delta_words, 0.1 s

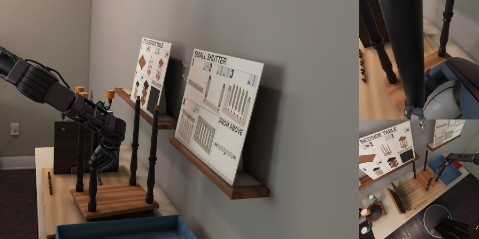R -249 473 1276, -63 77 10, 39 21 89, 19, tips 15 26 103, 18 57 105, 2 58 105, -11 51 102, -24 53 92. Base. Camera 707, 2 23 97, 100 -9 0

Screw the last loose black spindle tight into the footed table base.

R left 14 down 2 near 1 cw 1 close 15t501535481i498473488m501484493r500500500l500500500 B500500500
